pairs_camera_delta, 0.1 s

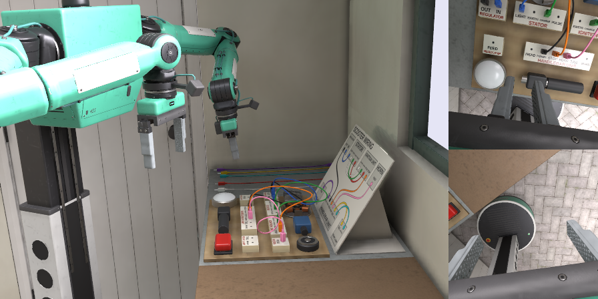R -121 9 1071, 5 96 28, -43 27 -86, 110. L 36 14 1658, 20 94 27, -2 28 -96, 24. Base. Camera 671, -5 -96 -27

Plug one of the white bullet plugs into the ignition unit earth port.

R: position x=+0 y=+0 z=+0 | L: position x=-2 y=-28 z=+48 rotation rx=+0.2 ry=-3.4 rz=+10.9 | base forward=+0 left=+0 turn_left=+0.0
